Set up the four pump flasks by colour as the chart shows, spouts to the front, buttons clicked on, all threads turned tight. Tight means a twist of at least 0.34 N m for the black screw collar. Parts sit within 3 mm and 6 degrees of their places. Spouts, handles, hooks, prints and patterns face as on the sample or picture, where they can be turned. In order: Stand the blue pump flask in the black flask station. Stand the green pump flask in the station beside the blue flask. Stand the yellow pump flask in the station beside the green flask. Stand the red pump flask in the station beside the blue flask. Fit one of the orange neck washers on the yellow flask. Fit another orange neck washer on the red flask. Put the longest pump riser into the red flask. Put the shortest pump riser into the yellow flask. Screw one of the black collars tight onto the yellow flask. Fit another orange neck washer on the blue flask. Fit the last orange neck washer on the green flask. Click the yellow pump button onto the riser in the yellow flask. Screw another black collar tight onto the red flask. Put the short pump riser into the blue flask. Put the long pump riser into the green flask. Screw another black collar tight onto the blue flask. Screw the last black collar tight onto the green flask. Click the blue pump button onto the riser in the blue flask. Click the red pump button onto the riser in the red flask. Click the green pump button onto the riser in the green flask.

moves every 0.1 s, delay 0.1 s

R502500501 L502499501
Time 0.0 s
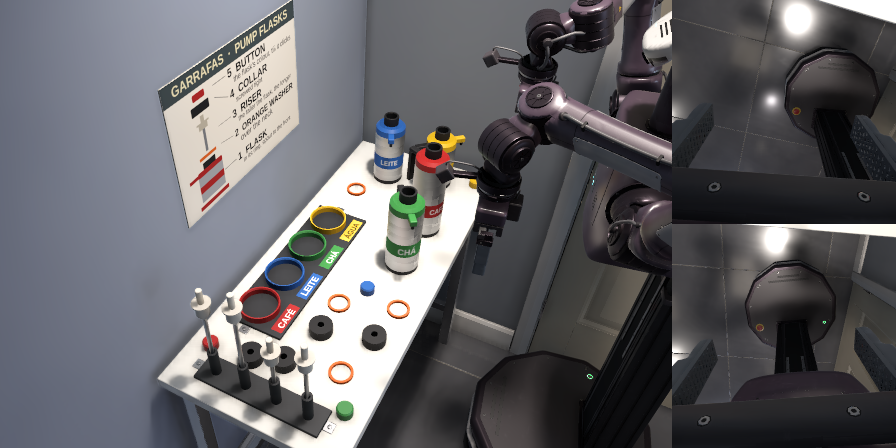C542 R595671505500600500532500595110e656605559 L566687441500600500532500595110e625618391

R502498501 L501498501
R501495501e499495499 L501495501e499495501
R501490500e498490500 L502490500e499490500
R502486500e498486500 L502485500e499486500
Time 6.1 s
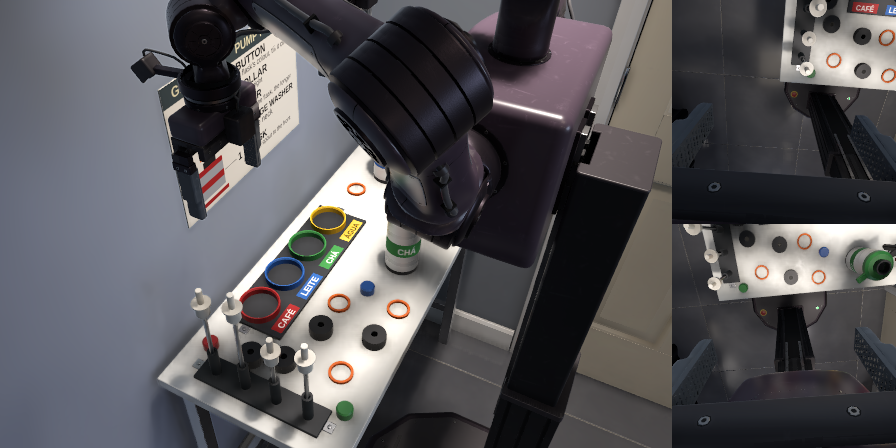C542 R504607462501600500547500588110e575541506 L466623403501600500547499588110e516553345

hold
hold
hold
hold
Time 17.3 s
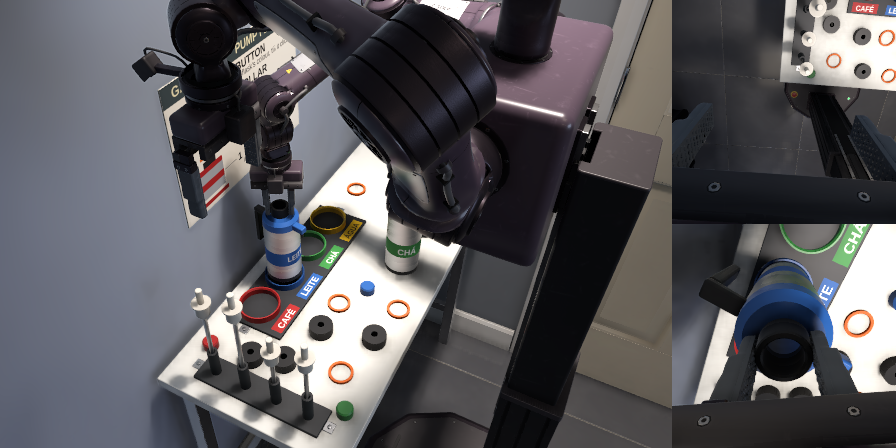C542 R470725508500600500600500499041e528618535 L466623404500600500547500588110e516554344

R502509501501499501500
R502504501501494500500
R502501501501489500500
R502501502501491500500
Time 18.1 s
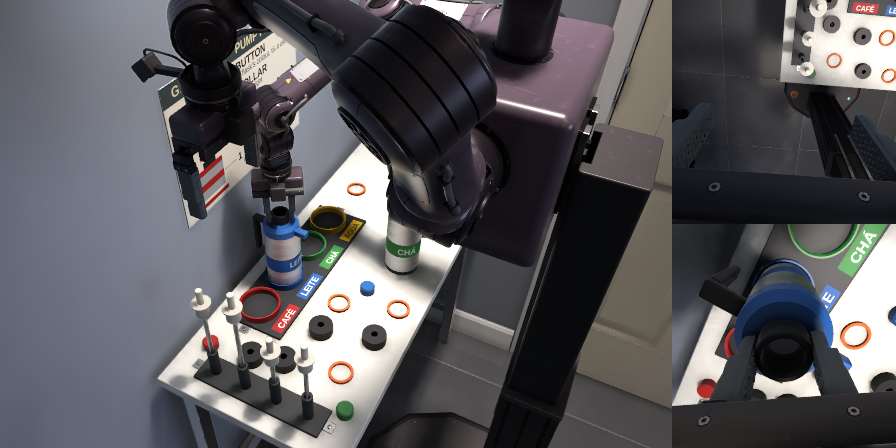C542 R470729508500600500599500511041e527619534 L466623403500600500547500588110e516553344

hold
hold
hold
hold
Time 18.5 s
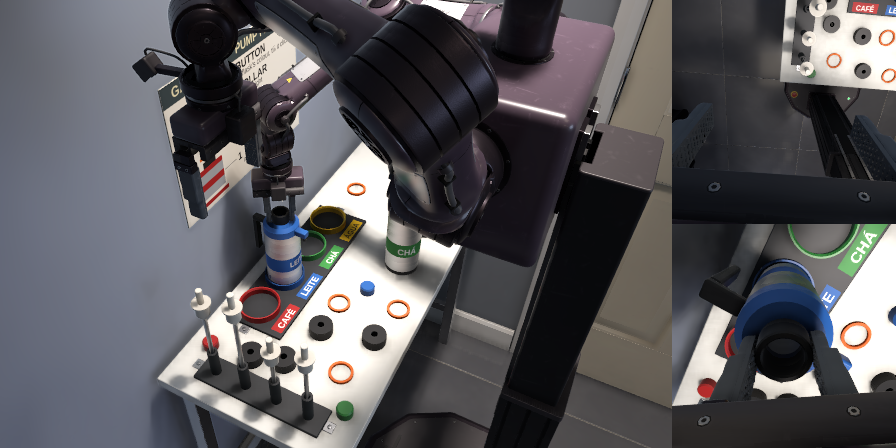C542 R470729508500600500599500511045e527619534 L466623404500600500547500588110e516554344

hold
hold
R502500500500500500500
hold
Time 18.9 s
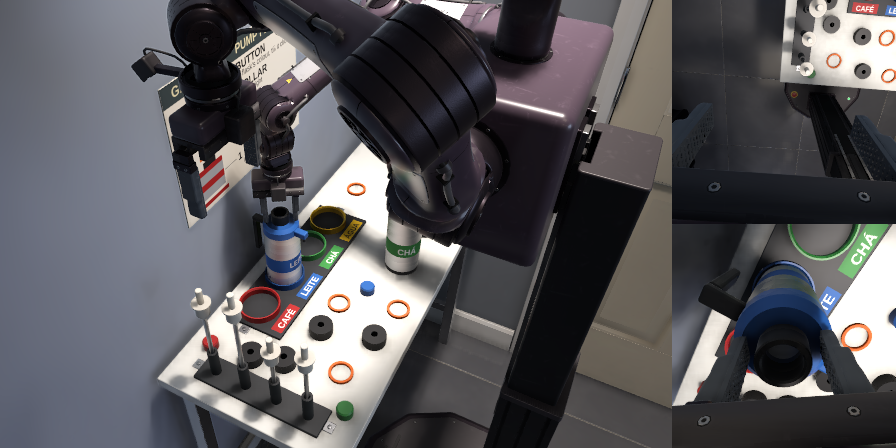C542 R470729509500600500599500510056e528620534 L466623404500600500547500588110e516554344

hold
R502491500
R502482500500500500506
R502480500500502500500
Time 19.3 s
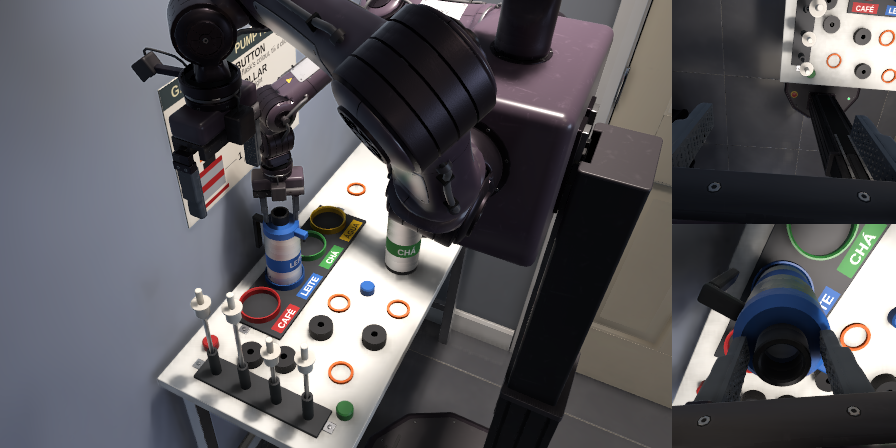C542 R470728509500600500599500511056e528619535 L466623404500600500547500588110e516554344

R504483500500505500500
R507486501500510500500
R511488502500514500500
R517489503500516500500
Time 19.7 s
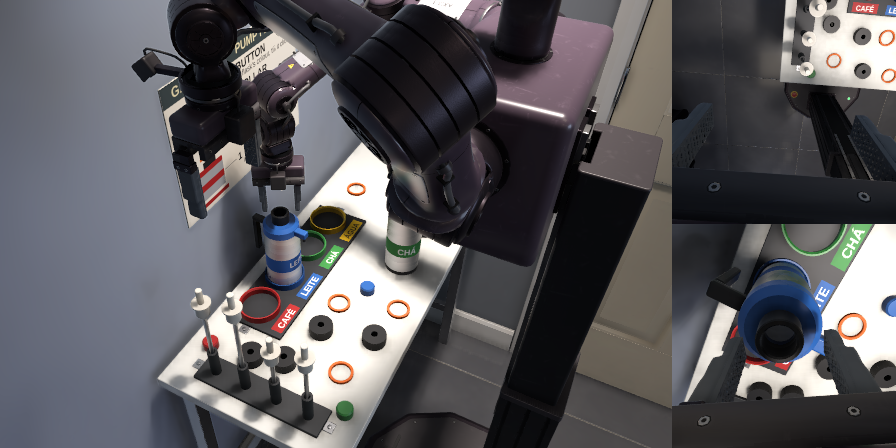C542 R471721508500600500600500505062e530615537 L466623404500600500547500588110e516554344

R524488503500517500500
R531488504500518500500
R536489506500518500500
R540492507500518500500
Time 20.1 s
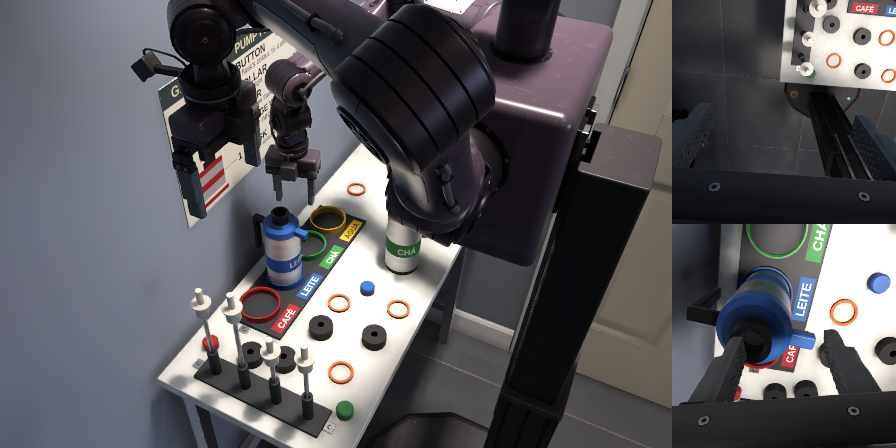C542 R481716510500600500597500476062e537614545 L466623404500600500547500588110e516554344

R544494507500518500500
R547496507500518500500
R549497508500518500500
R551498508499517500500
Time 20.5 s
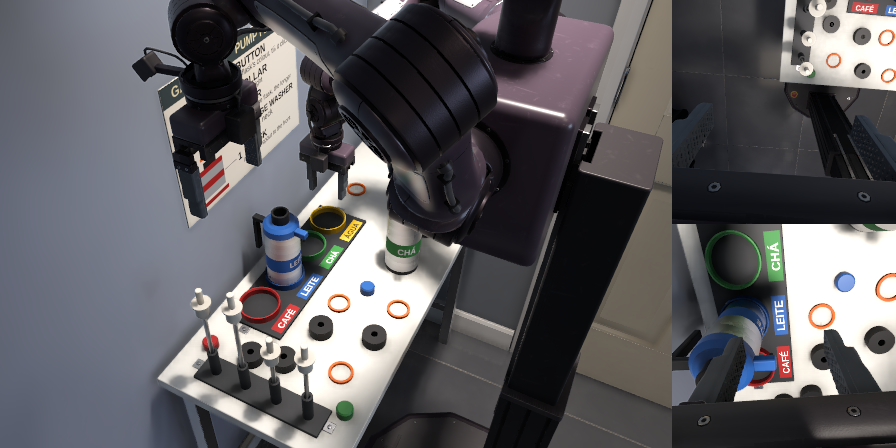C542 R499713513500600500587501450062e552613554 L466623404500600500547500588110e516554344

R551499508499517500500e543499513
R551500508500518499500
R551499508500518499500
R550500508500517500500
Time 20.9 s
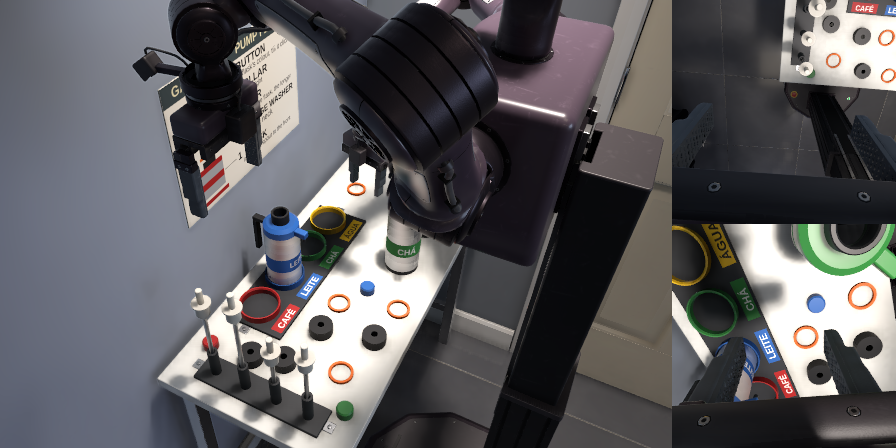C542 R518712516499600500573500431062e572613561 L466623404500600500547500588110e516554344

R546501508500516500500
R536501506500513500500
R525501504500509499500
R512500501500505499500
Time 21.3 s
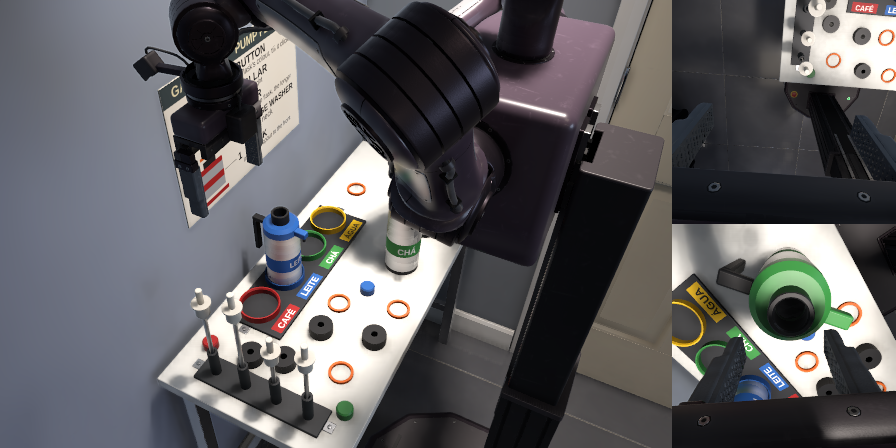C542 R541713520499600500551500414062e595615561 L467622404500600500547500588110e516554345

R503500500
hold
hold
R501506499
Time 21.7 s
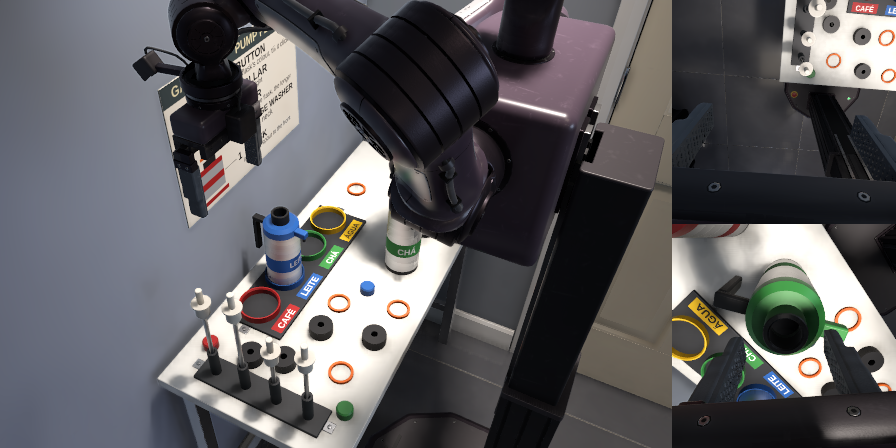C542 R544713521500600500547500412062e599615561 L466623404500600500547500588110e516553345

R501514498
R500519498
R500519499
R500516499
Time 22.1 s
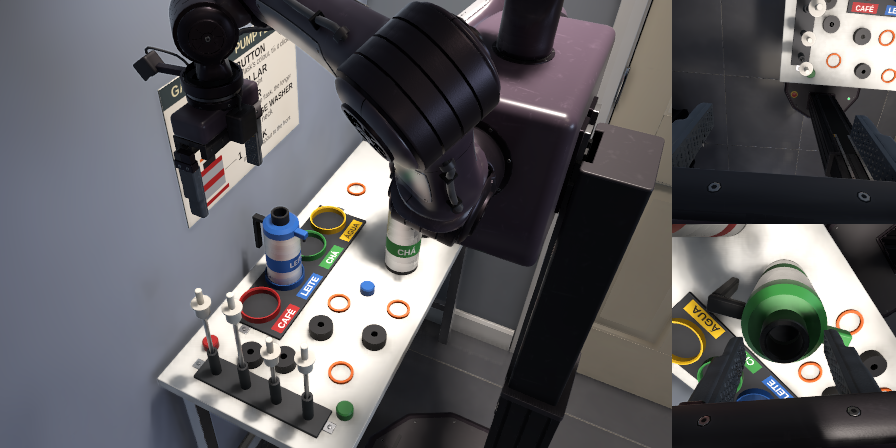C542 R543718521500600500547500412062e596617561 L467622404500600500547500588110e516554345

R500512499
R500506499
hold
hold
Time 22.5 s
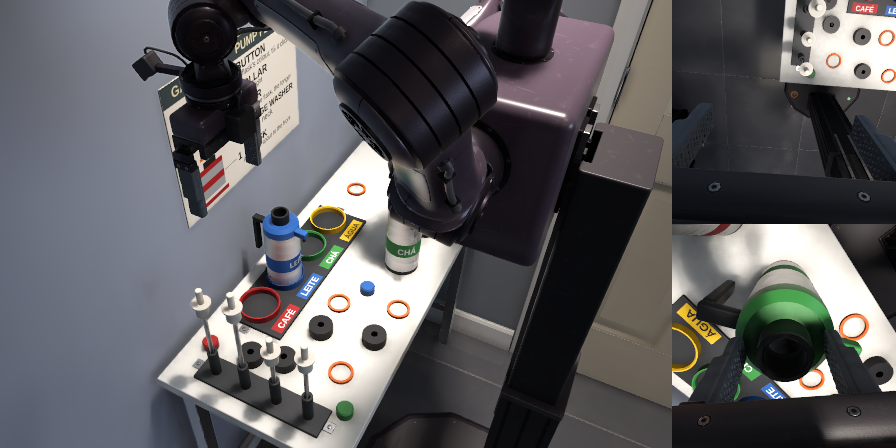C542 R543724521500600500547500412062e594618561 L466623404500600500547500588110e516554345

R501499499500500500460
R500499499500500500460
R500499500501500500460
hold
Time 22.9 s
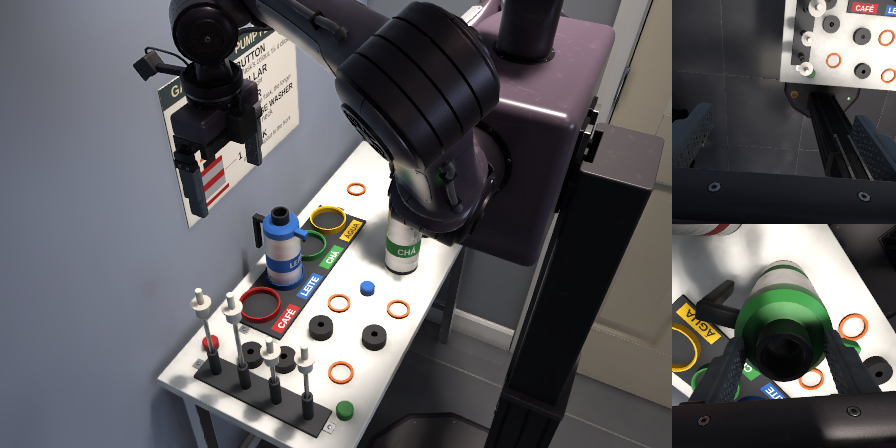C542 R543724520500600500547500412062e594618561 L466622404500600500547500588110e516554345

R501500499500500500460
R501500499500500500460
R501498499500500500490
R501491500500500500490
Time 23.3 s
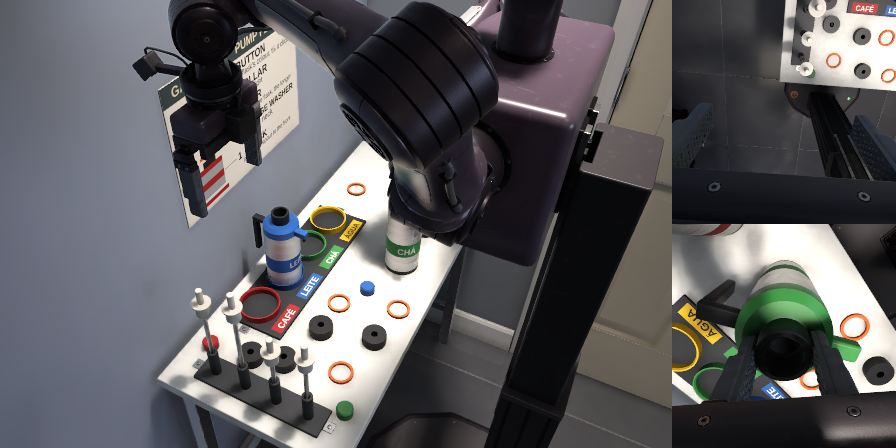C542 R543724520500600501547500412041e593619561 L466623404500600500547500588110e516554345

R500483500500499500490
R494479500500495501500e500490501
R488478501500491501500
R475478504500488500500
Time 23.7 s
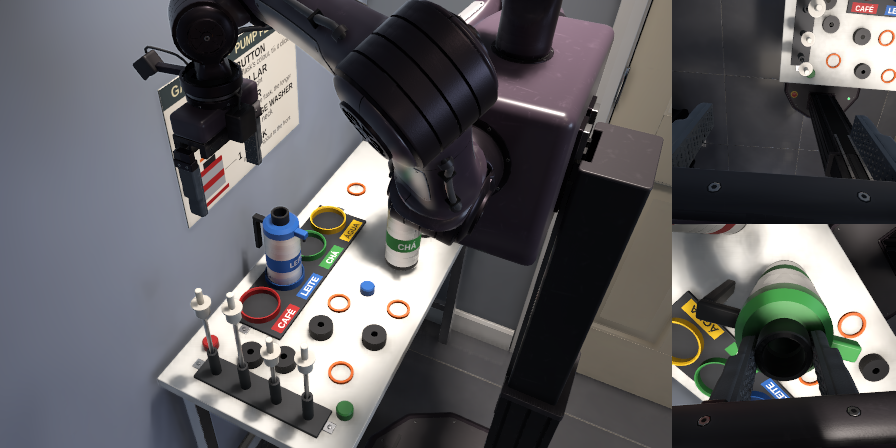C542 R542719521500600500550500414041e594616562 L466622404500600500547500588110e516553345

R463479507500485500500
R454483509501483501500
R452488509501482501500
R452493509501482501500e460494496
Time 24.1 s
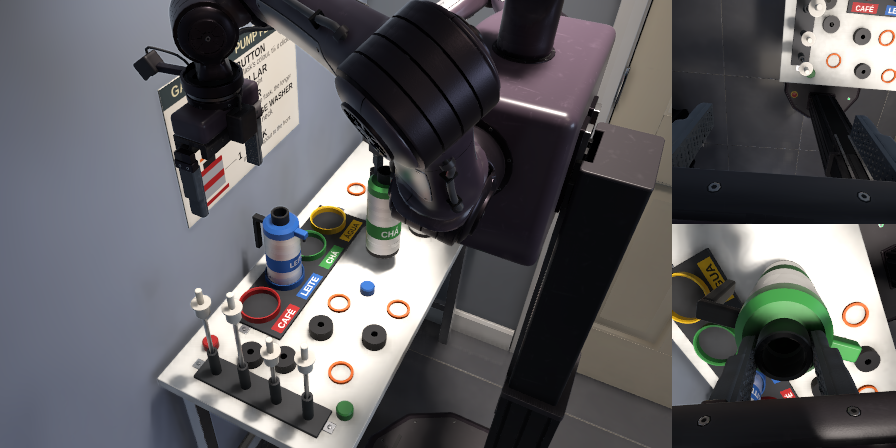C542 R527711524501600500568499427041e583613562 L466622404500600500547500588110e516553345

R453495509501483502500e461495493
R453497509500483502500e460494490
R452499509500482501500
R451501510501483501500
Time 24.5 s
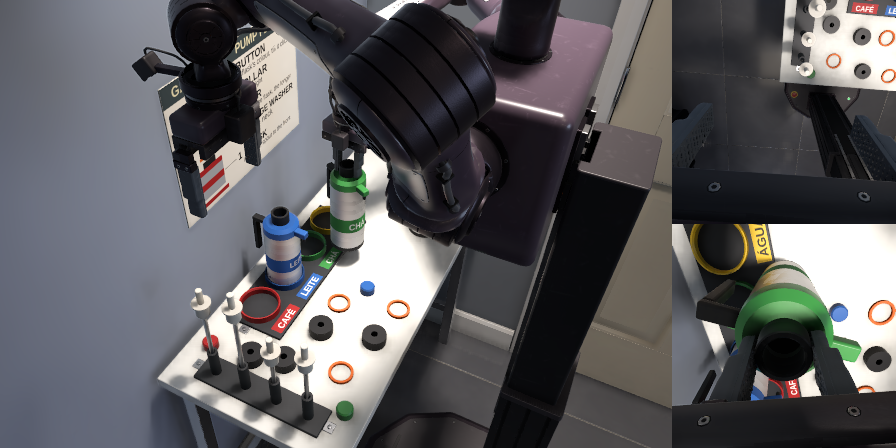C542 R506710528500600499585500448041e566611559 L466623404500600500547500588110e516554344

R454504509501484501500
R464503507501487501500
R477501505501491501500
R490498502500495500500
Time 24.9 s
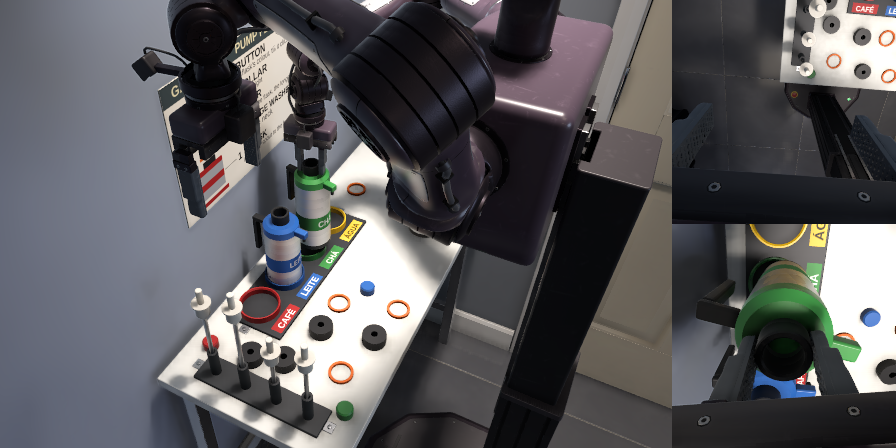C542 R486713532500600500595500470041e550611553 L466623404500600500547500588110e516553344

R499497500
hold
R502497500
R501498500
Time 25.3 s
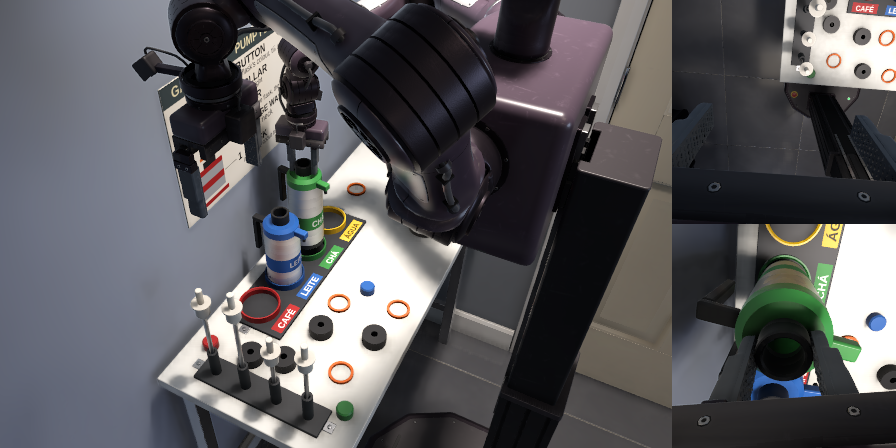C542 R483713533500600500597500474041e547611552 L466622404500600500547500588110e516554344

R501505500
R502512499
R502513499
R502511500
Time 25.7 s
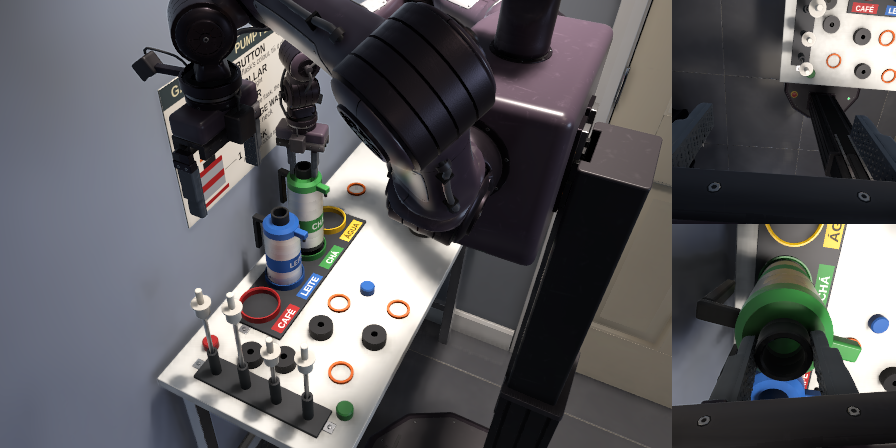C542 R483716533500600500597500474041e547613551 L466623404500600500547500588110e516554344

R502509500
R503508500
R502503500501494500500
R501501500501488500500
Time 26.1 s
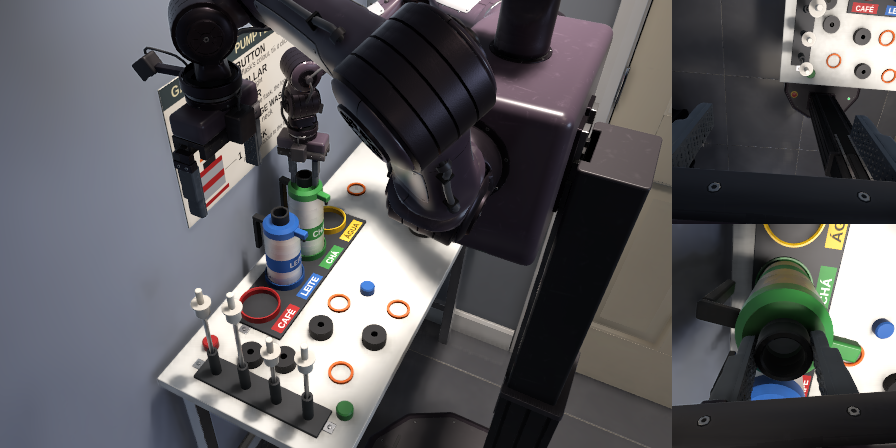C542 R483722533500600500597500474041e546616551 L466622404500600500547500588110e516554344

R501501500500491500500
hold
R502500500500499500500
hold
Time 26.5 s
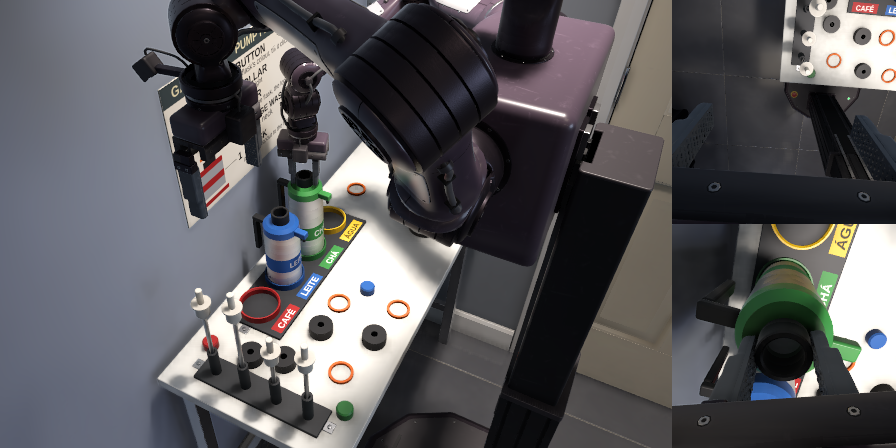C542 R483722533500600500599500485041e545615550 L466623404500600500547500588110e516553344

R502503500500500500514
hold
hold
hold
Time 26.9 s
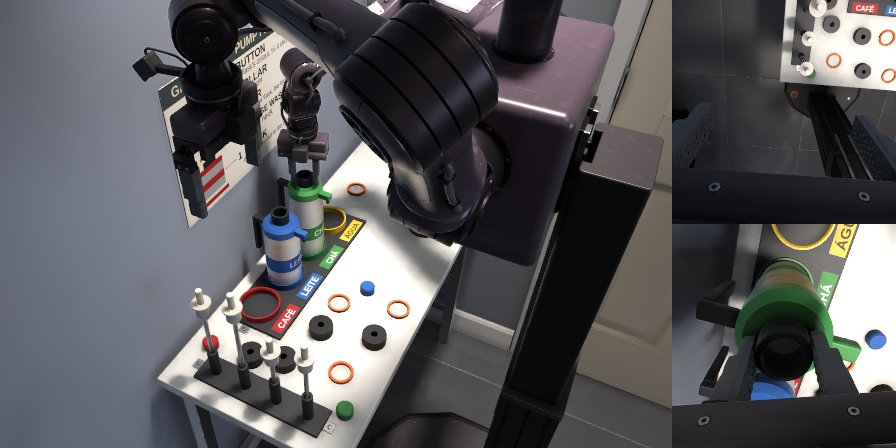C542 R483722533500600500599500485041e545615550 L466623404500600500547500588110e516553344

hold
R502500500
R502500500
hold
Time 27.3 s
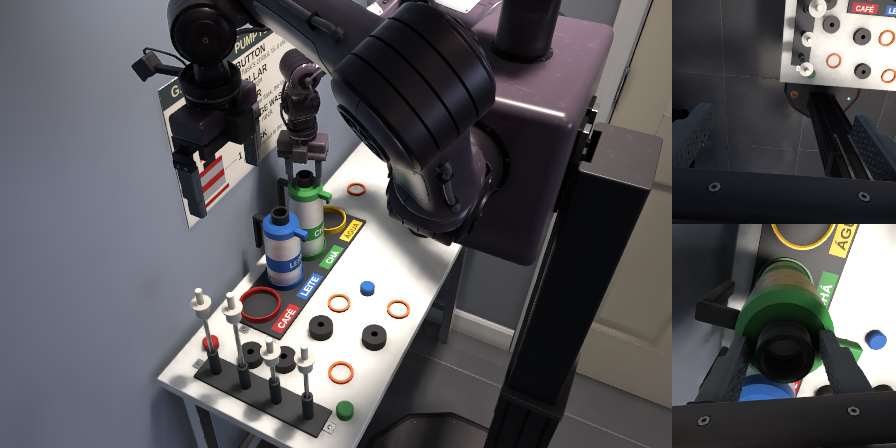C542 R483722533500600500599500485055e545615550 L466623404500600500547500588110e516553344

hold
hold
R502491500
R502482500500500500506
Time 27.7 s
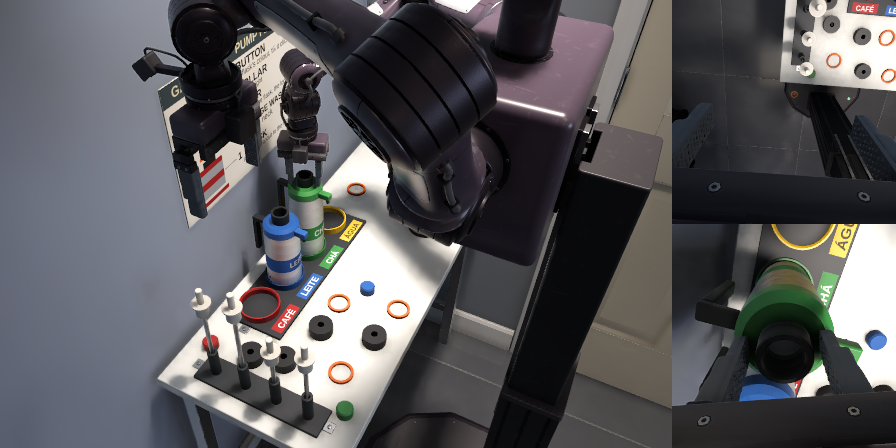C542 R483722533500600500599500485055e545615550 L466623404500600500547500588110e516553344

R502479501500502500500
R504483503500506500500
R506486507500511500500
R509488512500515500500
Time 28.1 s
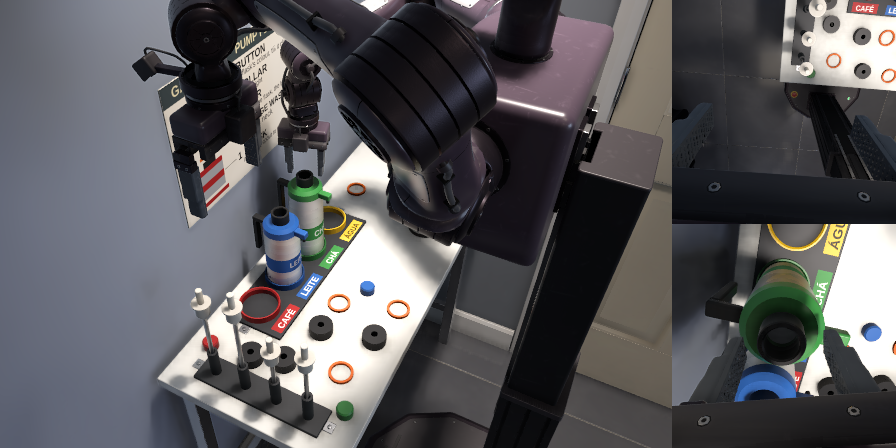C542 R484714534500600500598500479061e547612552 L466623404500600500547500588110e516553344

R515489518500516500500
R520489523500517500500
R525490527500518501500
R529492529500518501500
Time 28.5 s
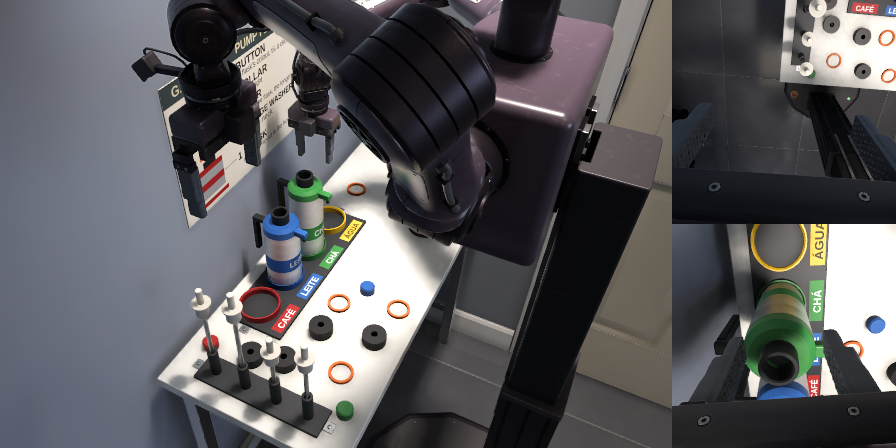C542 R490709543500600500589500455061e555610556 L466623404500600500547500588110e516553344

R533495530500517500500
R536498530500517500500
R537501530500518500500
R538503529500518500500e534501504
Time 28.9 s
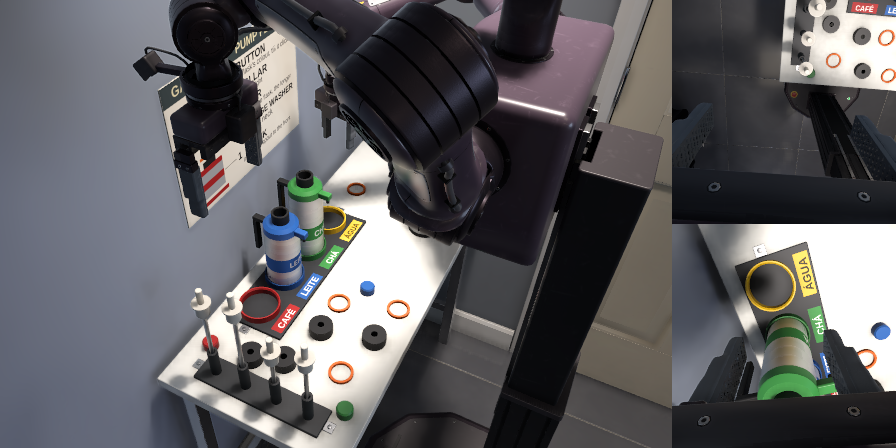C542 R505708557499600500574501433061e572610561 L466622404500600500547500588110e516554344

R540506529500518499500e533501503
R541507528500518500500e533504500
R542508527500517500500e533504499
R542509527500517500500
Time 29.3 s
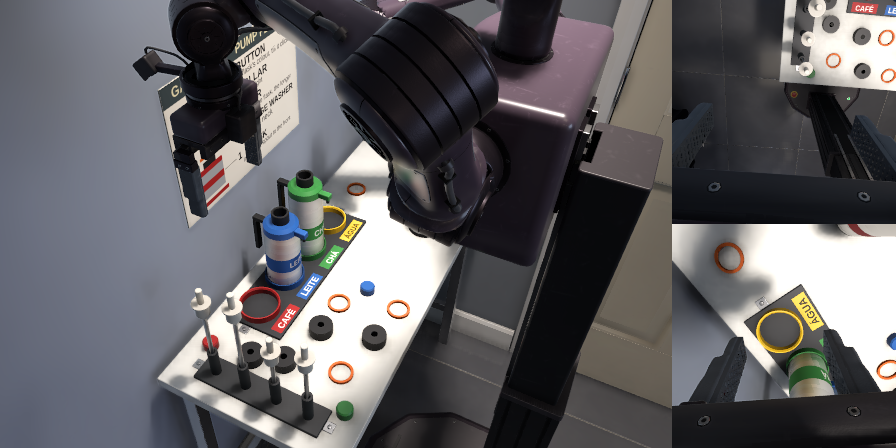C542 R522711570500600500553500415061e588611562 L466623404500600500547500588110e516554345

R542510527500518500500
R542511526500518500500
R541511526500517500500
R540511525500517500500
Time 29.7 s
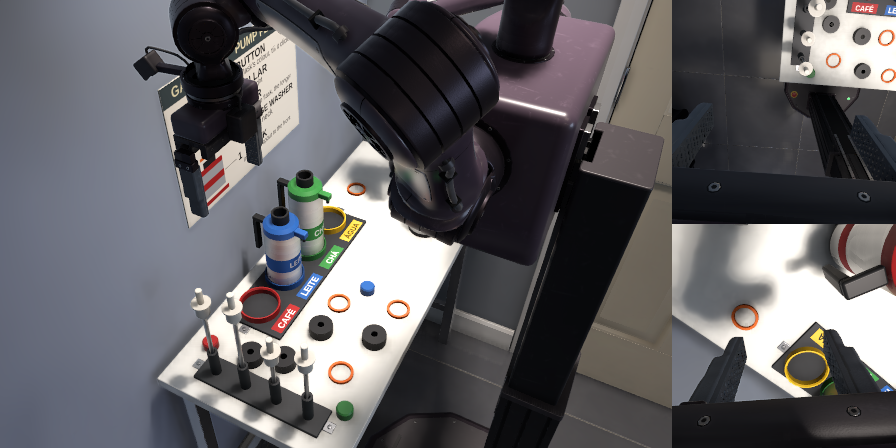C542 R541716582500600500528500404061e602613560 L467622404500600500547500588110e516553344

R540511525500518500500
R539510525501518500500
R538510524501518500500
R537510523500517500500
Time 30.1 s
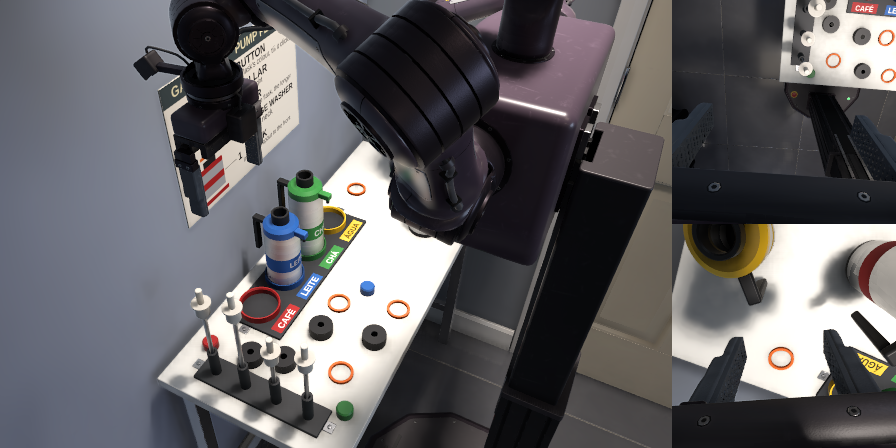C542 R558721594499600500501500400061e611615558 L467622404500600500547500588110e516553345

R536511522500517499500
R533510521500517500500
R526507516501513500500
R518505510501509500500
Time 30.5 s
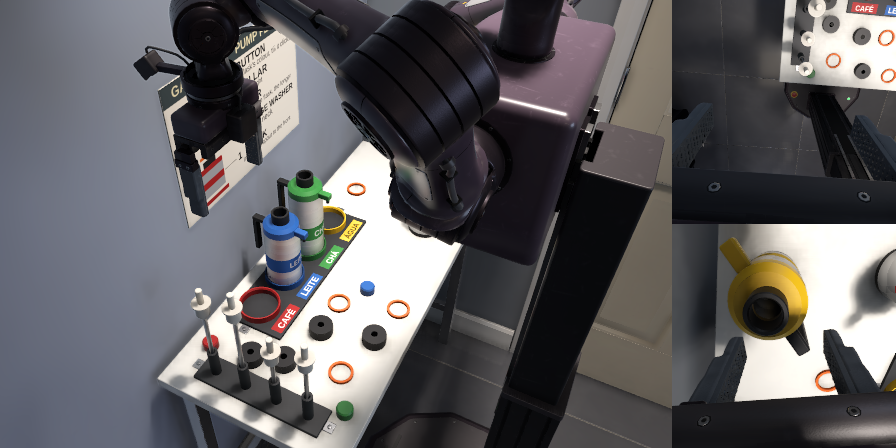C542 R573726604500600500475499403061e614616557 L466622404500600500547500588110e516553345

R509502505
R503499500
hold
hold
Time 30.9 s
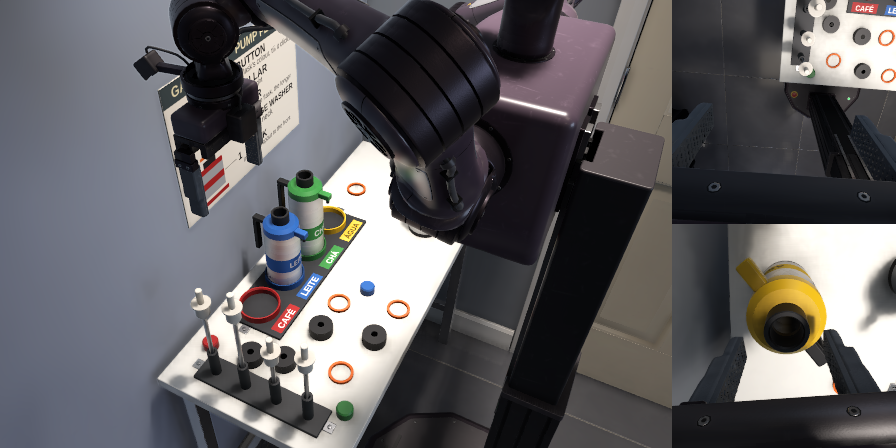C542 R577727606500600500470500405061e614616556 L466622404500600500547500588110e516553345

hold
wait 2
R499499498
hold
hold
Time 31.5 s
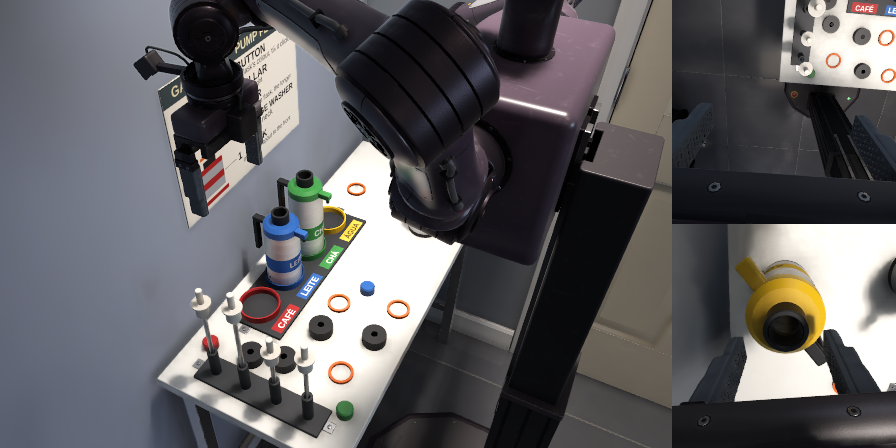C542 R576727606500600500470500405061e614616556 L467622404500600500547500588110e516553345

hold
R501506498
R501514497
R500518497
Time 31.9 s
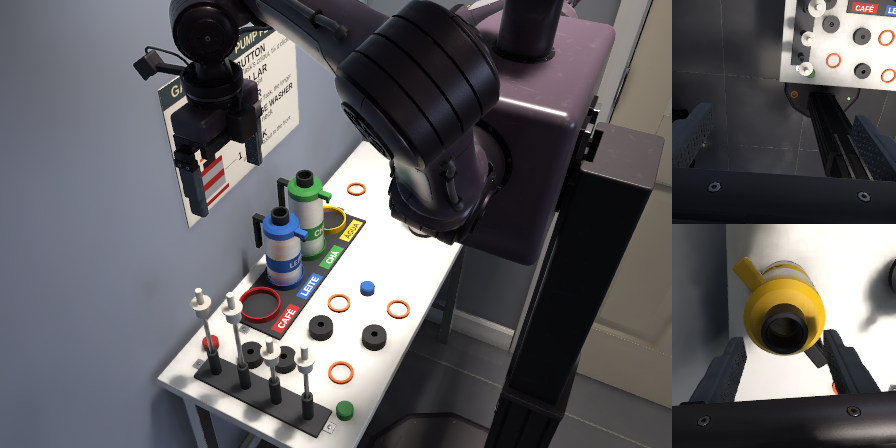C542 R576729606500600500470500405061e614616557 L467622404500600500547500588110e516553345

R500519498
R500516499
R500511498
R500505498
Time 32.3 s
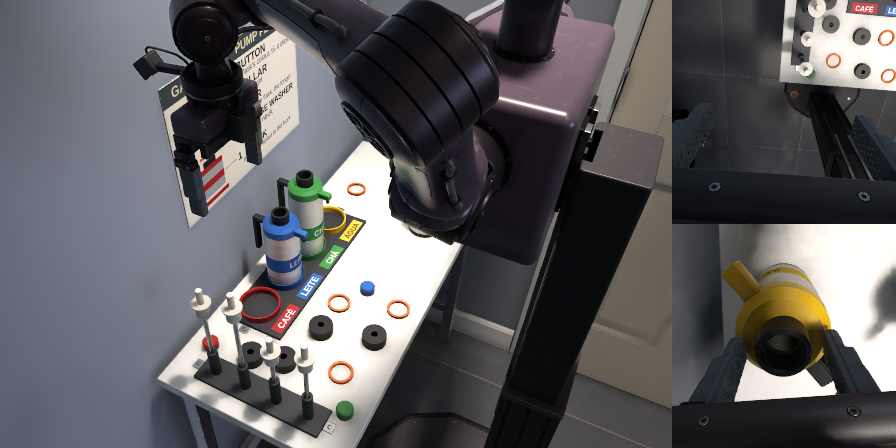C542 R576737606500600500470500405061e609618558 L466622404500600500547500588110e516553345

hold
hold
R501498499500500500460
R501498499500500500460
